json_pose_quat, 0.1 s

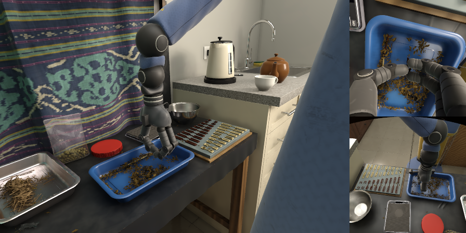R 605 83 38, 0 0 -100, -92 -40 0, 0, tips 0 -10 159, 15 9 160, -15 9 160. Base. Camera 49 311 385, 83 -45 -34, -49 -87 -4
{"arm": {"position": [0.605, 0.083, 0.038], "rotation": [0.000, 0.837, -0.547, 0.001], "gripper": 0.000, "thumb": [0.000, -0.010, 0.159], "index": [0.015, 0.009, 0.160], "middle": [-0.015, 0.009, 0.160]}, "base": [0.000, 0.000, 0.000]}

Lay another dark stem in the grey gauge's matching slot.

{"arm": {"position": [0.623, 0.041, 0.057], "rotation": [0.007, 0.880, -0.475, -0.001], "thumb": [0.000, -0.007, 0.157], "index": [0.015, 0.006, 0.159], "middle": [-0.015, 0.006, 0.159]}}
